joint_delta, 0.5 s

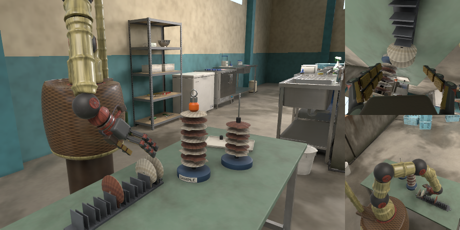R joints 43 19 75 63 52 55 6, 469 -170 138, 27 62 -73, -96 13 -25, 120. Torso joints 370. Base. Camera 986 -879 490, -46 85 -24, 88 47 -2

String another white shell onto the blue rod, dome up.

R487629485410525481479496 B500500500
